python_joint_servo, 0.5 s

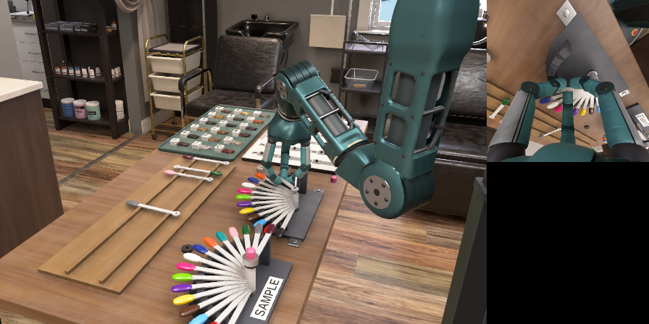R joints 45 -5 127 -20 -89 -146, 277 -238 962, 6 3 -100, -12 99 2, 10, tips 0 -12 151, 11 6 151, -13 7 151. Torso joints 790. Base. Camera 208 641 1401, 16 -90 -42, -98 -18 0
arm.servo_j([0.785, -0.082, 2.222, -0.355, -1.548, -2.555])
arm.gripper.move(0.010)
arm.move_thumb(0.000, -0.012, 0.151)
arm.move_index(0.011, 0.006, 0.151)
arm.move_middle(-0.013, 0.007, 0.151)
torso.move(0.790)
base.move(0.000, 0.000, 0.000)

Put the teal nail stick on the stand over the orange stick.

arm.servo_j([0.783, -0.101, 2.242, -0.356, -1.548, -2.553])
arm.gripper.move(0.006)
arm.move_middle(-0.012, 0.007, 0.151)
